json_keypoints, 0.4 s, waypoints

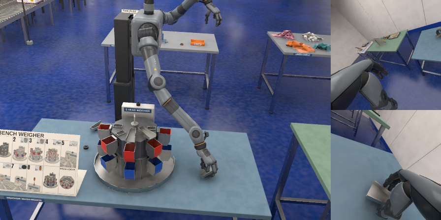R 479 -654 753, -1 0 -100, 71 -71 0, 54, tips 16 11 124, 27 82 125, 6 82 125, -13 40 66. L 469 281 1313, 1 1 -100, -86 51 0, 69, tips 17 -4 124, 27 -89 125, 6 -89 125, -13 -40 67. Base. Camera 315 -1935 1865, -6 86 -51, 99 9 5
{"right": {"points": [480.5, -653.6, 872.5, 453.1, -627.5, 752.7, 505.8, -680.1, 752.4], "thumb": [16.4, 11.2, 123.7], "index": [26.7, 82.0, 124.9], "middle": [5.6, 82.2, 125.1], "ring": [-13.1, 40.4, 66.4]}, "left": {"points": [468.6, 279.4, 1432.6, 430.9, 303.3, 1312.6, 507.7, 258.1, 1312.6], "thumb": [17.0, -3.6, 123.7], "index": [27.4, -89.2, 124.9], "middle": [5.6, -89.2, 124.6], "ring": [-13.1, -40.5, 66.7]}, "base": [0.0, 0.0, 0.000]}

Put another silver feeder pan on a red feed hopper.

{"right": {"points": [480.8, -653.3, 872.2, 457.8, -631.7, 752.3, 502.0, -675.8, 752.1], "thumb": [16.4, 20.2, 123.7], "index": [25.8, 74.0, 124.9], "middle": [5.6, 73.2, 125.1], "ring": [-13.3, 40.3, 65.9]}, "left": {"points": [468.3, 279.3, 1432.7, 430.5, 303.3, 1312.7, 507.5, 257.9, 1312.7], "thumb": [17.1, -3.7, 123.6], "index": [27.6, -88.9, 124.8], "middle": [5.6, -88.9, 124.6], "ring": [-13.2, -40.4, 66.8]}}
